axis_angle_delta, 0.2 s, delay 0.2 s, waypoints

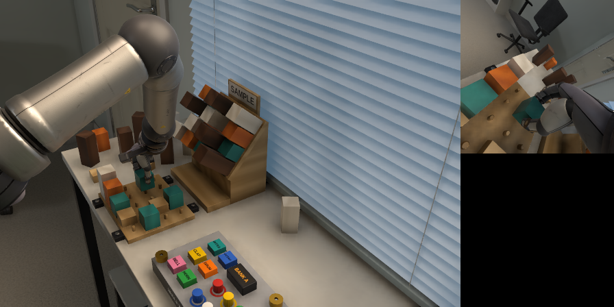R 399 132 785, 1 0 -100, 2 100 0, 31, tips 13 17 104, 20 61 105, 6 61 105, -8 36 47. Base. Camera 73 -740 1390, 47 71 -51, 83 -55 0

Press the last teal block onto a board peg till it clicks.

position: 0.0 0.1 -0.7; gripper: 1.7; thumb: 0.1 1.5 -0.3; index: -0.1 -0.8 -0.1; middle: 0.0 -0.8 -0.2; ring: 0.0 -0.1 0.1
base: 0.0 0.0 0.0
